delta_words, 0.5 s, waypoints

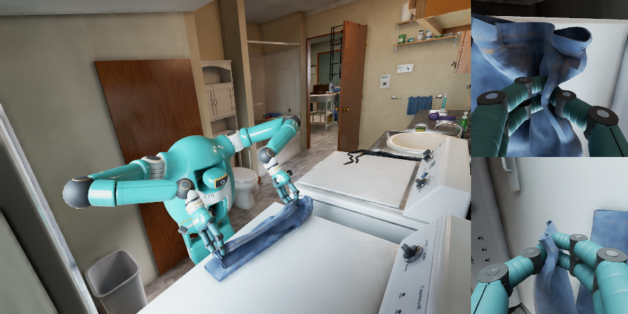R -99 490 528, 48 70 -53, -47 72 52, 0, tips 0 -5 145, 12 9 145, -12 10 146. L 195 514 791, 41 80 -43, 53 -59 -61, 0, tips 0 4 146, 12 -8 147, -12 -8 146. Base. Camera 598, -4 34 94, 99 11 0

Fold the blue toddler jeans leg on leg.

R left 3 up 2 away 3 tipnear 10 tipright 9t500525485i500482492m500481491 L left 11 down 5 away 10 tipnear 7 ccw 1 tipright 7t500474483i500522489m500520491
